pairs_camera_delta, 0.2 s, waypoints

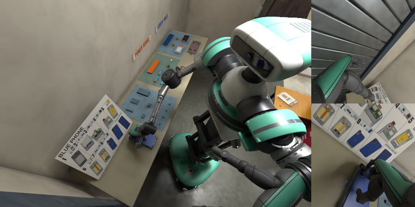R -116 229 993, 10 58 81, -90 -29 32, 40, tips 15 9 116, 15 84 116, 6 43 74, -10 40 66, -21 39 59. L 100 141 281, -81 -12 58, 47 -72 51, 96, tips 15 12 123, 21 -106 124, 4 -106 125, -13 -107 122, -28 -104 102. Base. Camera 1000, -2 -55 -83

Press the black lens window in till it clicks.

R: position x=+0 y=+1 z=+1 rotation rx=-0.1 ry=-0.3 rz=-0.1 grip=+1 thumb thumb_x=+0 thumb_y=-1 thumb_z=+0 index index_x=+0 index_y=+0 index_z=+1 middle middle_x=+0 middle_y=+0 middle_z=+0 ring ring_x=+0 ring_y=+0 ring_z=+0 little little_x=+0 little_y=+0 little_z=+0 | L: position x=+0 y=+0 z=+0 thumb thumb_x=+0 thumb_y=+0 thumb_z=+0 | base forward=+0 left=+0 turn_left=+0.0
